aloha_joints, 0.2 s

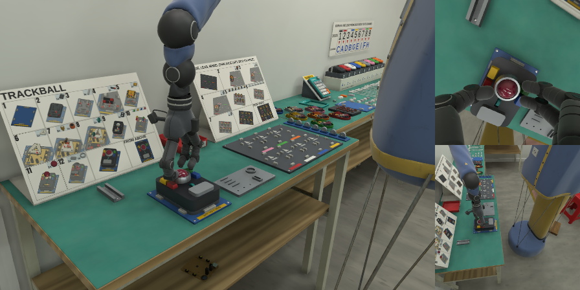R joints 102 13 -124 114 -57 -2 -89, 612 26 62, 1 0 -100, 10 -99 0, 47, tips 0 -35 159, 15 34 160, -15 34 160. Torso joints 744. Camera 165 733 483, 40 -83 -38, -90 -44 3
[1.784, 0.222, -2.169, 1.984, -0.987, -0.027, -1.550, 0.31, 0.000, -0.035, 0.159, 0.015, 0.034, 0.160, -0.015, 0.034, 0.160, 0.744]

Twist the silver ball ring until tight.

[1.775, 0.222, -2.174, 1.978, -0.984, -0.034, -1.555, 0.28, 0.000, -0.032, 0.159, 0.015, 0.030, 0.160, -0.015, 0.031, 0.160, 0.744]
